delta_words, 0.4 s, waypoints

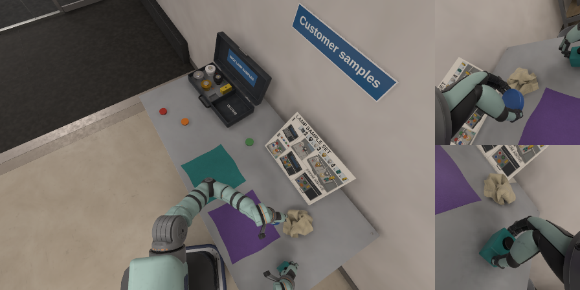R 304 1164 -92, 0 100 0, 81 0 59, 50, tips 13 8 104, 17 70 105, 3 71 105. L 248 1036 114, 0 100 0, -99 0 -10, 44, tips 13 -11 104, 18 -67 105, 3 -69 105. Base. Camera 1207, -1 90 44, 100 2 0

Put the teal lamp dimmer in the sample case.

R up 54 near 9 cw 4 close 15t502527495i499482497m501489498 L close 15t501483497i499511498m500506499 B500500500
